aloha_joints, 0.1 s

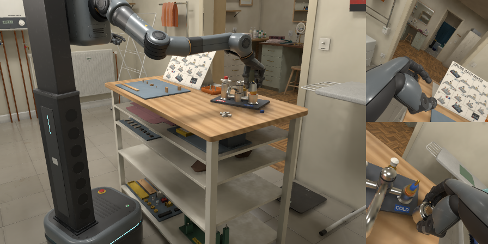R joints -7 57 18 79 58 -57 -3, 456 -692 975, -3 1 -100, 95 -32 -3, 37, tips 17 19 123, 26 72 125, 6 71 124, -14 42 56. L joints 0 71 -2 96 130 -37 12, 588 358 1109, 19 -91 -38, -98 -21 0, 19, tips 17 -22 124, 26 -71 125, 6 -44 75, -13 -40 67. Torso joints 779. Base. Camera -808 -1313 1288, 73 60 -34, 63 -78 -1
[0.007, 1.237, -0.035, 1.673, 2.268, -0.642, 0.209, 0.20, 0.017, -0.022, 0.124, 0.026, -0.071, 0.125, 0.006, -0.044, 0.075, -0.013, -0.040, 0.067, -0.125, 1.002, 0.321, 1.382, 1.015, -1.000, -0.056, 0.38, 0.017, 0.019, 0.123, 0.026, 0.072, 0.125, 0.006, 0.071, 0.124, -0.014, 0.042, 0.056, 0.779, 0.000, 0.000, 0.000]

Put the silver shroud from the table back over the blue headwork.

[0.008, 1.236, -0.035, 1.672, 2.268, -0.644, 0.208, 0.20, 0.017, -0.021, 0.123, 0.026, -0.072, 0.125, 0.006, -0.044, 0.075, -0.013, -0.040, 0.066, -0.002, 1.049, 0.238, 1.361, 0.994, -1.039, 0.022, 0.23, 0.018, 0.030, 0.121, 0.025, 0.066, 0.124, 0.006, 0.066, 0.123, -0.013, 0.042, 0.056, 0.780, 0.000, 0.000, 0.000]
